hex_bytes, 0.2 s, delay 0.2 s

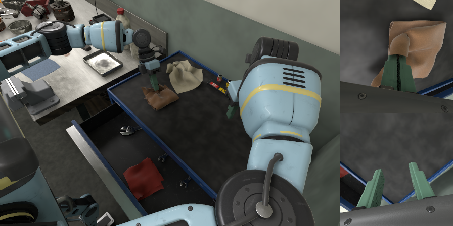R 206 439 358, -3 99 10, 98 1 18, 40. L -55 589 621, 23 90 -37, 47 -43 -77, 2. Base. Camera 761, 1 78 63, 100 -1 0

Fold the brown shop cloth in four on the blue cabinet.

800800800800800800A298148717C87F8853756FFF800800800
